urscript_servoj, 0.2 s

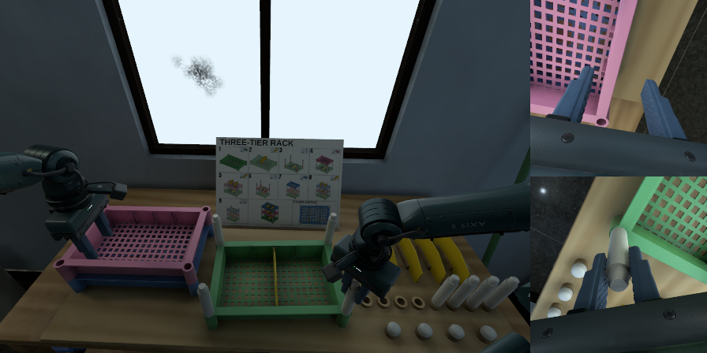R joints 86 76 -116 129 -110 68 -54, 305 -306 154, -1 0 -100, 93 36 0, 22. L joints 99 21 -124 64 -68 67 -77, 581 175 214, 0 0 -100, -92 39 0, 50. Torso joints 482. Base. Head -22 37. Camera 110 -32 665, 75 -29 -60, -37 -93 0
servoj([1.4965, 1.3325, -2.0208, 2.2459, -1.9243, 1.1843, -0.9493]) # right
rq_move(204) # right
servoj([1.7246, 0.3636, -2.1595, 1.1145, -1.1820, 1.1695, -1.3395]) # left
rq_move(138) # left
set_torso([0.482])
set_base([0.000, 0.000, 0.0000])
set_head([-0.3761, 0.6404])

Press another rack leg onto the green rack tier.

servoj([1.4928, 1.3275, -2.0205, 2.2430, -1.9237, 1.1824, -0.9475]) # right
rq_move(182) # right
servoj([1.7261, 0.3644, -2.1593, 1.1161, -1.1819, 1.1699, -1.3387]) # left
set_base([0.000, 0.000, -0.0006])
